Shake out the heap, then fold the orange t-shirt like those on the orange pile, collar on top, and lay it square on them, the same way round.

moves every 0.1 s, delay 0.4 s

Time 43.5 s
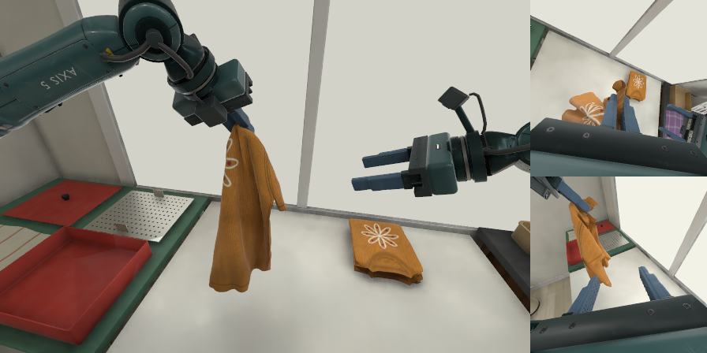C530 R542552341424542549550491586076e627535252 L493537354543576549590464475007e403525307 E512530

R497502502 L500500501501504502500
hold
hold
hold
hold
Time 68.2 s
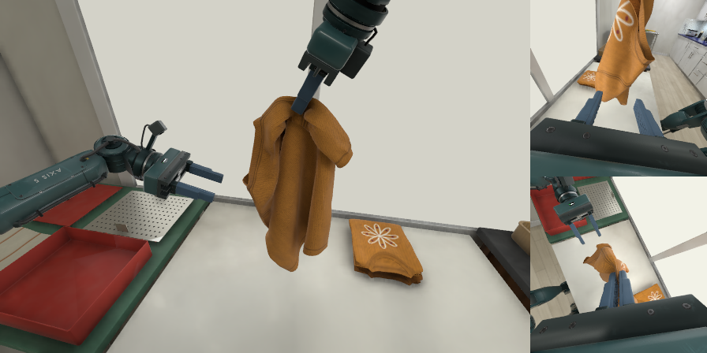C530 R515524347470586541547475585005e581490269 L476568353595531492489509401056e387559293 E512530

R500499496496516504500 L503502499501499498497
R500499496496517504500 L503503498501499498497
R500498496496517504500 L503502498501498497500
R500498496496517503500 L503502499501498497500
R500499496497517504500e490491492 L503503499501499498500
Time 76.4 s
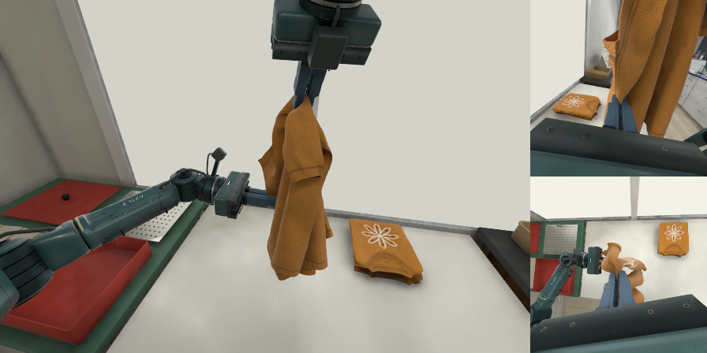C530 R515522340492590543600505507005e569479259 L509573352598509482482504402003e405571305 E512530

R504502501501489496500 L483480502505498512500
R505503501501488495500 L483479502505497512500
R506503502501487495500 L483480502505497513500
R505502502501487495500e506502501 L484481502505497513500
R505503502502486494500 L486481502506497512500
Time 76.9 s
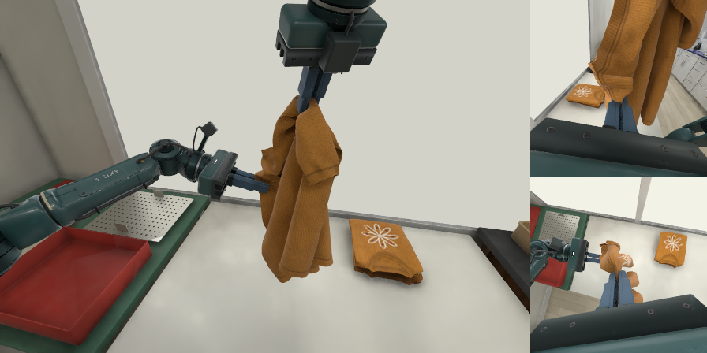C530 R518523341490590543596498526005e572480261 L500563353595529488484509402003e398559304 E512530

R506503502502486494500 L487483502506497512500
R506503502502485494500 L488484502505498512500
R506503502502485494500 L489484501505498513500
R506503502502486494500 L489484501506497513500e501478500
R506503501502486495500 L489483501506497513500e502478500
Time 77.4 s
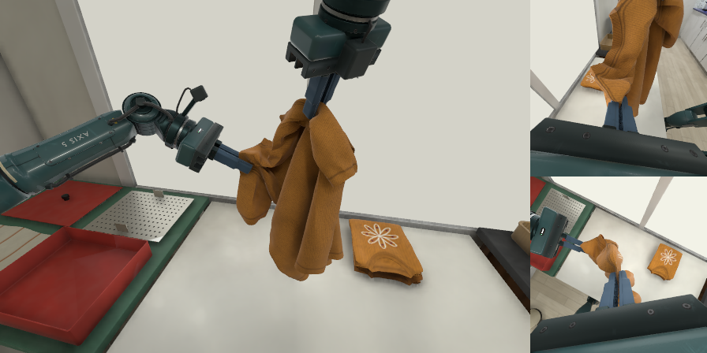C530 R521525342489590543586487550005e576482262 L492553354586551497487516402003e395547303 E512530

R505502501502485495500 L489484502506497513500e504479501
R506502502502485494500 L490485502506496514500
R506503503502486494500 L491485502507496513500
R505503502502487495500 L491484501507497513500
R505503502502487495500 L491485501506497513500
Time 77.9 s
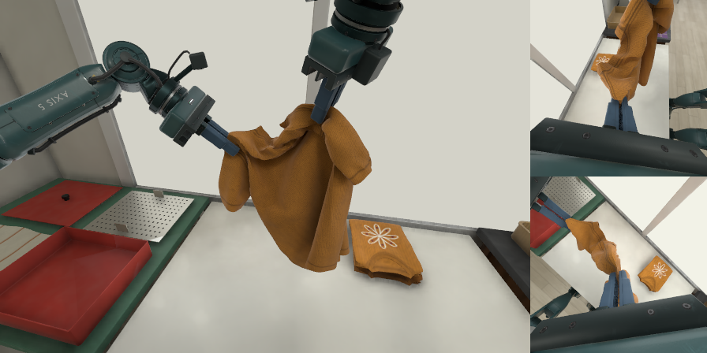C530 R524526343486590542567477571005e581485264 L486544355571570507488523403003e396536304 E512530

R505503501502488495500 L491486501506497512500
R505502501502488495500 L491487501506497512500
R504502501502489496500 L492487501505497511500
R504502502502490497500 L494488501505498510500
R504502502502491497500 L494490501505498509500
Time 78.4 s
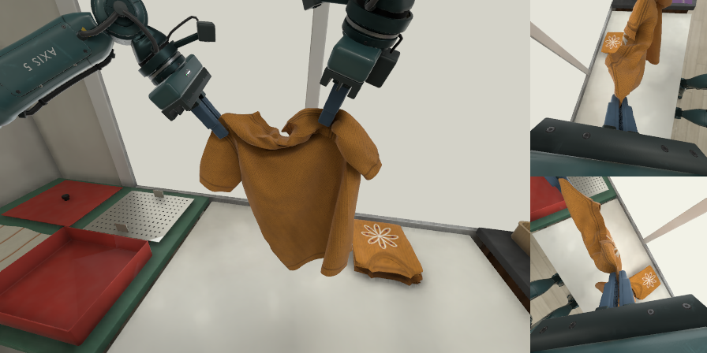C530 R527528344485590542545468584005e585488265 L481536355551584521487531406003e400526304 E512530

R503501501501492497500 L494491501504498508500
hold
R500500500500499499500 L499498500
L500500500500500500500
R500500500
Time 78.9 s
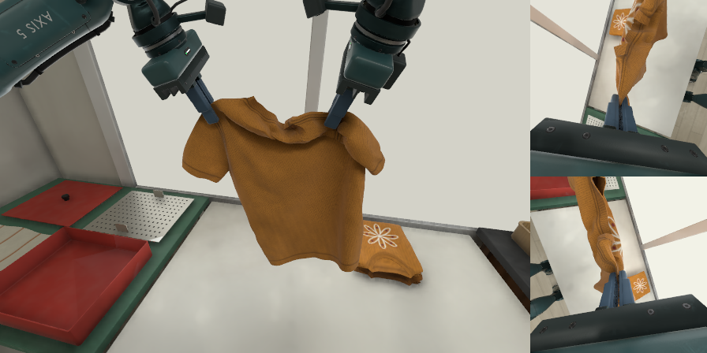C530 R529529344483589542526463589005e588491266 L477530356534589530485537408003e404519305 E512530

hold
hold
hold
hold
hold
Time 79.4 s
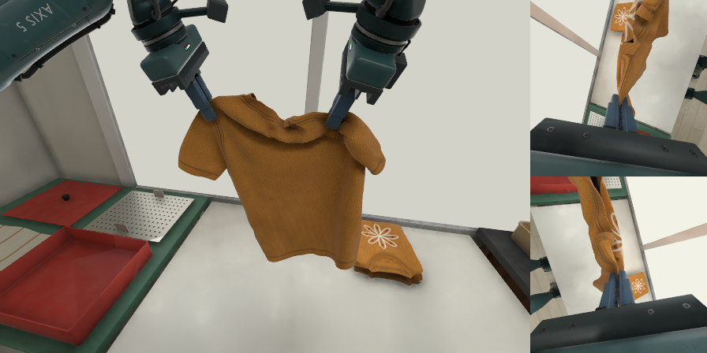C530 R529529344483590541525463590005e588491266 L477529356533589531485537408003e404519305 E512530

hold
hold
hold
hold
hold
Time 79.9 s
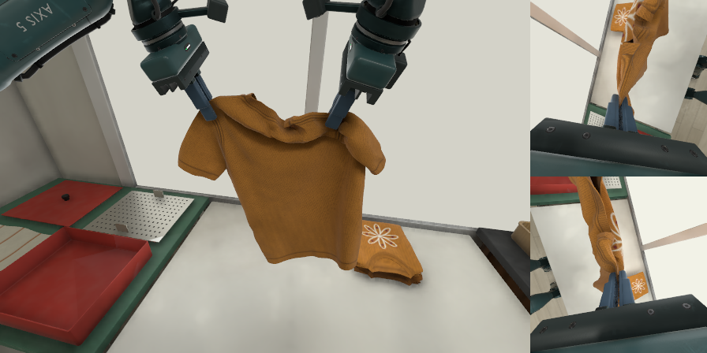C530 R529529344483589541525463590005e588491266 L477529356533589531485537408003e404519305 E512530

hold
hold
hold
R501500500 L501500500
R503500499 L502500499 B501502500
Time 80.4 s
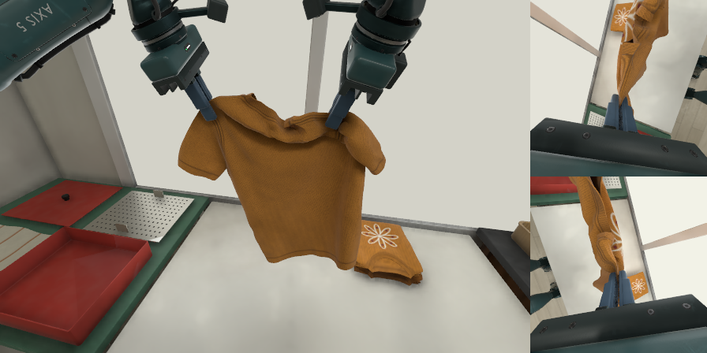C530 R529529344483589541525463590005e588491266 L477529356533589531485537408003e404519305 E512530

R504500498 L504500498 B501504500
R505500497 L505500497 B502506500
R506500496 L507500496 B502508500
R509500495e506499492 L509500495 B503510500
R511500495 L510500495 B503511500
R511499494 L511500494 B503512500
R512500493 L512500493 B504513500
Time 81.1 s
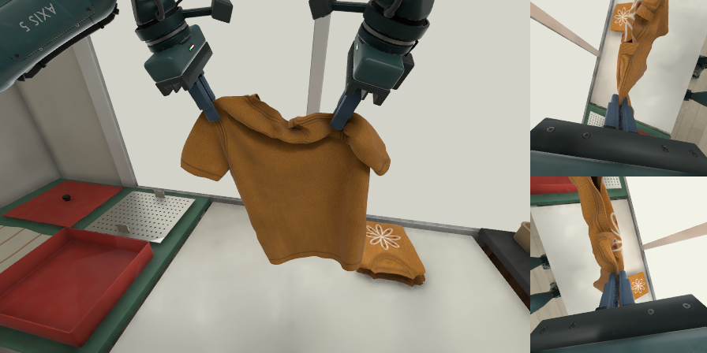C530 R531529343483589541525463589005e590491265 L479529355533589531485537408003e405518305 E512530

R513500493 L512500493 B504514500
R514500493 L513500493 B504515500
R514500493 L514500492e507493501 B504515499
R514500492 L514499492 B505515499
R514500492 L514500493 B504515500
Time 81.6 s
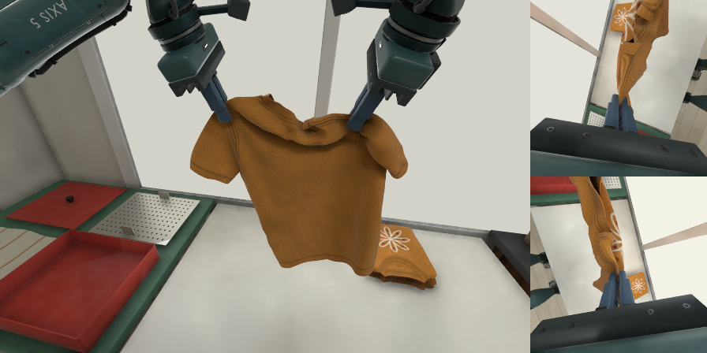C530 R538529340483589541525463589005e595491260 L485529351533589531485537408003e408517306 E512530

R514500493 L514501493 B504515500
R513499493 L512500493 B504514500
R512500493 L512499493 B504513500
R512500494500499500500 L512500494 B504513500
R510500495 L510500495 B503511500
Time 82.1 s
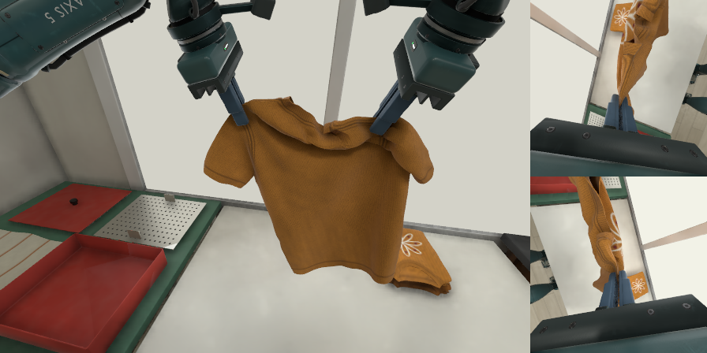C530 R546529335483589541525463590005e602492255 L493529347533589531485537408003e412514307 E512530

R508500496 L508500495 B503510500
R507500496e504499493 L507499496 B502508500
R506500497 L506499497 B502506500
R504499497 L504500498 B501504500
R503500499
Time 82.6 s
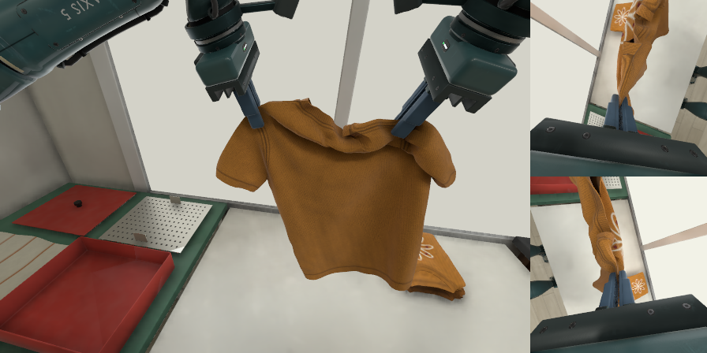C530 R551529332483589541525463590005e607494252 L499529344533589531485537408003e416513309 E512530

L501500499
hold
hold
hold
hold
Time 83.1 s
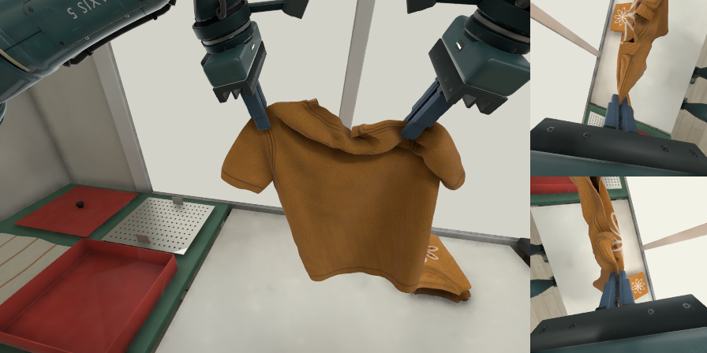C530 R553529331483589541525463590005e608494250 L501529343533589531485537408003e417512309 E512530

hold
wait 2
R499499501499500498500 L497499501500500502500
R498498502499500497500 L495498503500499503500
R498498503499501496500 L493498504500499504500
R498498503499501495500 L491498505500499505500
